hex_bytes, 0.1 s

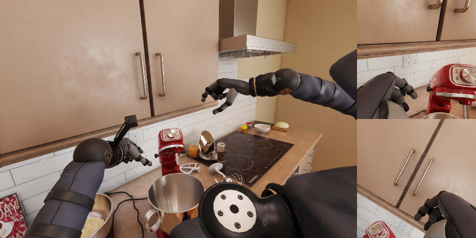R 102 116 561, -64 73 23, -57 -66 49, 26, tips 15 18 124, 15 75 125, 6 43 74, -10 40 66, -22 39 60. L -130 267 499, 52 71 48, 52 19 -83, 37, tips 15 -11 124, 15 -82 125, 6 -44 74, -10 -40 66, -22 -39 60. Camera 650, -2 28 96, 100 5 0

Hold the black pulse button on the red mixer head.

84E8518B186479C74FBAC80080080080080080080080080080080080080080080078B7738967BD8478AC9E5800800800800800800800800800800800800800800800
